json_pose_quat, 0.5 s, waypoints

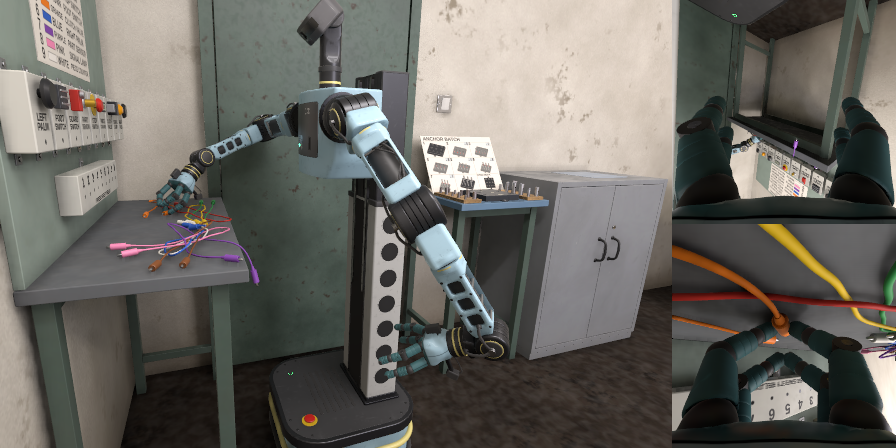R 516 -261 847, 57 48 -67, -65 76 0, 9, tips 18 -13 129, 19 12 130, -19 6 128, -19 -6 128. L 2 365 605, 64 -67 -39, 68 72 -12, 112, tips 19 66 131, 19 -66 131, -19 -66 131, -19 66 131. Base. Camera 420 1070 1101, -34 -91 -24, -94 34 2
{"right": {"position": [0.516, -0.261, 0.847], "rotation": [0.383, -0.313, 0.857, 0.142], "gripper": 0.009, "thumb": [0.018, -0.013, 0.129], "index": [0.019, 0.012, 0.130], "middle": [-0.019, 0.006, 0.128], "ring": [-0.019, -0.006, 0.128]}, "left": {"position": [0.002, 0.365, 0.605], "rotation": [0.493, 0.275, 0.787, -0.251], "gripper": 0.112, "thumb": [0.019, 0.066, 0.131], "index": [0.019, -0.066, 0.131], "middle": [-0.019, -0.066, 0.131], "ring": [-0.019, 0.066, 0.131]}, "base": [0.000, 0.000, 0.000]}

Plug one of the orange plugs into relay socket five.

{"right": {"position": [0.517, -0.261, 0.846], "rotation": [0.383, -0.313, 0.858, 0.142], "gripper": 0.016, "thumb": [0.018, -0.018, 0.129], "index": [0.019, 0.016, 0.130], "middle": [-0.019, 0.011, 0.127], "ring": [-0.019, -0.011, 0.128]}}
